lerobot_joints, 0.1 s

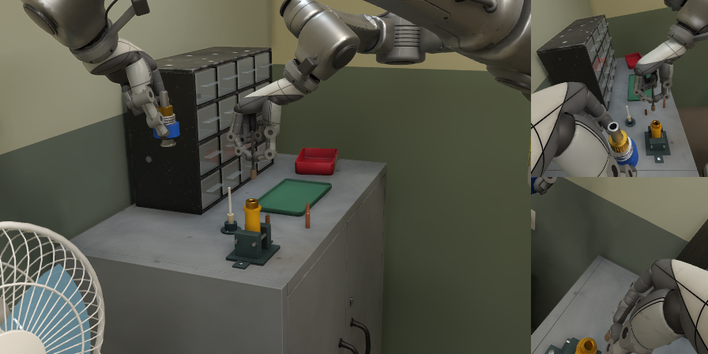R joints 80 23 -61 100 -133 82 -99, 559 153 1069, 0 21 -98, 98 21 5, 0, tips 19 44 122, 21 59 123, 7 48 68, -11 46 60. L joints 103 84 -102 94 151 -64 -37, 575 343 1164, -33 -22 -92, -54 84 0, 19, tips 15 -27 134, 16 -74 135, 7 -49 68, -11 -47 60. Torso joints 778. Base. Camera -66 1000 1364, 55 -78 -30, -82 -57 -2
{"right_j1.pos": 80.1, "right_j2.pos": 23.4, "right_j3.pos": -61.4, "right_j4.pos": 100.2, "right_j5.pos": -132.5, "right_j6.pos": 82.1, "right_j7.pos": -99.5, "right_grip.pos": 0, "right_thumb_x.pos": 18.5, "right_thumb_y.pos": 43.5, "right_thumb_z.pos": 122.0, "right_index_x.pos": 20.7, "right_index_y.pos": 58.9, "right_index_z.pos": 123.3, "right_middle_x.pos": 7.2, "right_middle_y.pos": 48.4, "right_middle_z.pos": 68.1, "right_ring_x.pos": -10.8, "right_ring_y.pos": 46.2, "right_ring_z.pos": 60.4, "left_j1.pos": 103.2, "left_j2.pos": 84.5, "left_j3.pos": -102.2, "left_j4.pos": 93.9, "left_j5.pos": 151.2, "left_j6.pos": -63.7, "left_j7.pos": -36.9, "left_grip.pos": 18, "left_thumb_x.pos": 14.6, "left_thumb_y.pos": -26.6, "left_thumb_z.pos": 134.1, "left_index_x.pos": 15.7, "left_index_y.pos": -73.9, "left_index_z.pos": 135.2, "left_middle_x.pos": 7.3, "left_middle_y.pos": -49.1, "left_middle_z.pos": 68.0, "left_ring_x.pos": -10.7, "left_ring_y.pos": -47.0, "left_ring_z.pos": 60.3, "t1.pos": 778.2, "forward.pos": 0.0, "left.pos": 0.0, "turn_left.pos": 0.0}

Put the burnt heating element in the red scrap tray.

{"right_j1.pos": 78.5, "right_j2.pos": 28.2, "right_j3.pos": -60.5, "right_j4.pos": 102.2, "right_j5.pos": -131.0, "right_j6.pos": 82.5, "right_j7.pos": -101.8, "right_grip.pos": 0, "right_thumb_x.pos": 19.5, "right_thumb_y.pos": 53.5, "right_thumb_z.pos": 118.0, "right_index_x.pos": 21.1, "right_index_y.pos": 49.9, "right_index_z.pos": 118.8, "right_middle_x.pos": 7.2, "right_middle_y.pos": 48.0, "right_middle_z.pos": 68.5, "right_ring_x.pos": -10.8, "right_ring_y.pos": 45.4, "right_ring_z.pos": 60.9, "left_j1.pos": 103.3, "left_j2.pos": 84.5, "left_j3.pos": -102.3, "left_j4.pos": 94.0, "left_j5.pos": 151.2, "left_j6.pos": -63.7, "left_j7.pos": -36.9, "left_grip.pos": 4, "left_thumb_x.pos": 20.6, "left_thumb_y.pos": -49.8, "left_thumb_z.pos": 127.1, "left_index_x.pos": 19.0, "left_index_y.pos": -52.0, "left_index_z.pos": 128.4, "left_middle_x.pos": 7.3, "left_middle_y.pos": -48.7, "left_middle_z.pos": 67.5, "left_ring_x.pos": -10.7, "left_ring_y.pos": -46.3, "left_ring_z.pos": 60.6, "t1.pos": 778.6, "forward.pos": 0.0, "left.pos": 0.0, "turn_left.pos": 0.0}
